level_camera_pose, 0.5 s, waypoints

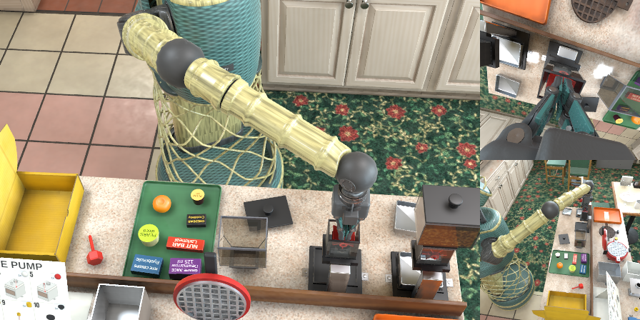R 213 1304 758, 0 100 0, -100 0 9, 3. Camera 1555, -2 80 60, 100 3 0
R553826440500600500400500509003

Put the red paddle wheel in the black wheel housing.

R553833440500600499400500509000
